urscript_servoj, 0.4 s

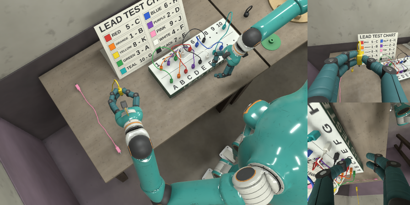R joints 78 78 -71 134 75 -55 -72, 397 -139 119, 22 38 -90, -86 51 0, 35, tips 0 -27 145, 12 26 147, -12 26 147. L joints 49 44 19 118 61 -84 91, 568 271 372, 80 -46 -38, -50 -87 0, 8, tips 0 15 144, 12 -11 146, -12 -10 146. Torso joints 456. Base. Camera 243 474 1351, 21 -24 -95, -77 -64 0
servoj([1.3670, 1.3599, -1.2306, 2.3355, 1.3079, -0.9597, -1.2482]) # right
rq_move(184) # right
set_thumb([0.000, -0.027, 0.145]) # right
set_index([0.012, 0.026, 0.147]) # right
set_middle([-0.012, 0.026, 0.147]) # right
servoj([0.8473, 0.7622, 0.3245, 2.0518, 1.0720, -1.4721, 1.5877]) # left
rq_move(238) # left
set_thumb([0.000, 0.015, 0.144]) # left
set_index([0.012, -0.011, 0.146]) # left
set_middle([-0.012, -0.010, 0.146]) # left
set_torso([0.456])
set_base([0.000, 0.000, 0.0000])

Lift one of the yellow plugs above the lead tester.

set_index([0.012, 0.025, 0.147]) # right
servoj([0.7960, 0.7113, 0.4126, 2.1263, 1.3433, -1.4663, 1.4582]) # left
rq_move(255) # left
set_thumb([0.000, 0.001, 0.139]) # left
set_index([0.012, 0.000, 0.141]) # left
set_middle([-0.012, 0.000, 0.142]) # left
